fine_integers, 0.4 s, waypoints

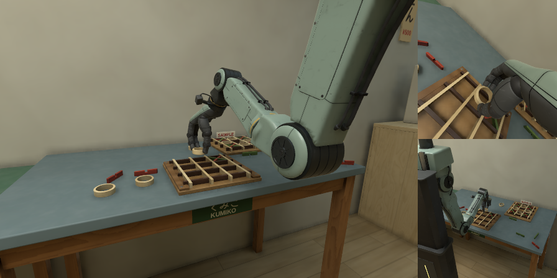R 610 -31 79, -1 3 -100, 100 7 -1, 48, tips 20 22 148, 31 89 150, 8 89 150, -14 50 72. Base. Camera -48 322 278, 84 -50 -22, -51 -86 0
61008,-3091,7887,-21254,-22695,-212,4816,1956,2189,14847,3096,8946,15033,809,8883,14996,-1404,5029,7157,0,0,0

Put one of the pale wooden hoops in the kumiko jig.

60785,-3552,5971,-21080,-22301,-288,3329,1950,2743,14812,3057,8633,14998,802,8619,14945,-1407,5031,7148,-4,0,-2
